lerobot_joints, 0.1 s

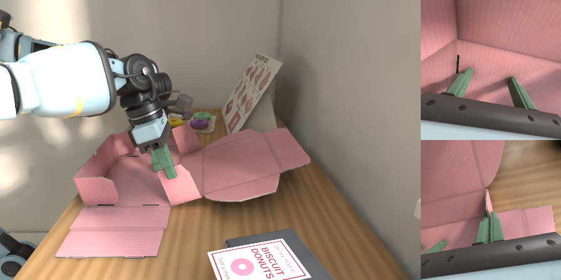R joints 111 28 -88 81 70 -77 55, 645 -155 85, 33 -1 -95, -1 -100 0, 2. L joints 103 10 -85 65 77 -87 54, 589 48 15, 0 0 -100, -1 -100 0, 69. Torso joints 409. Base. Camera 714 -726 368, 2 94 -35, 100 -2 0
{"right_j1.pos": 111.0, "right_j2.pos": 27.9, "right_j3.pos": -88.5, "right_j4.pos": 80.9, "right_j5.pos": 69.8, "right_j6.pos": -77.3, "right_j7.pos": 55.3, "right_grip.pos": 2, "left_j1.pos": 102.9, "left_j2.pos": 10.1, "left_j3.pos": -84.8, "left_j4.pos": 64.9, "left_j5.pos": 76.7, "left_j6.pos": -86.7, "left_j7.pos": 53.8, "left_grip.pos": 63, "t1.pos": 409.1, "forward.pos": 0.0, "left.pos": 0.0, "turn_left.pos": 0.0}

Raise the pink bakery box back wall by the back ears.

{"right_j1.pos": 109.9, "right_j2.pos": 32.6, "right_j3.pos": -89.9, "right_j4.pos": 92.8, "right_j5.pos": 59.8, "right_j6.pos": -73.8, "right_j7.pos": 64.5, "right_grip.pos": 0, "left_j1.pos": 102.3, "left_j2.pos": 10.3, "left_j3.pos": -85.0, "left_j4.pos": 64.7, "left_j5.pos": 76.5, "left_j6.pos": -85.9, "left_j7.pos": 53.5, "left_grip.pos": 63, "t1.pos": 408.7, "forward.pos": 0.0, "left.pos": 0.0, "turn_left.pos": 0.0}
